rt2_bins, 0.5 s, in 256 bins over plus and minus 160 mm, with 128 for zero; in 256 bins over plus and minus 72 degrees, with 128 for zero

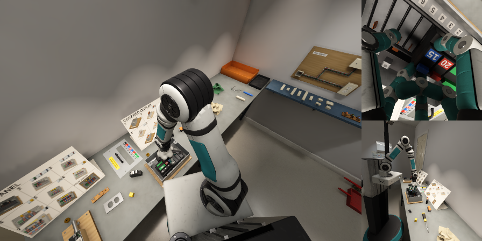R 364 186 112, 2 0 -100, -23 97 0, 48, tips 0 -61 147, 42 -15 148, -12 -17 93, -9 11 149, -14 -5 150. Base. Camera 16 170 920, 62 -15 -77, -23 -97 0

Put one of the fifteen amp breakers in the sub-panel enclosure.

0 128 128 131 128 128 128 173 128 128 128 142 123 130 128 128 128 123 133 129 120 126 130 128 128 128
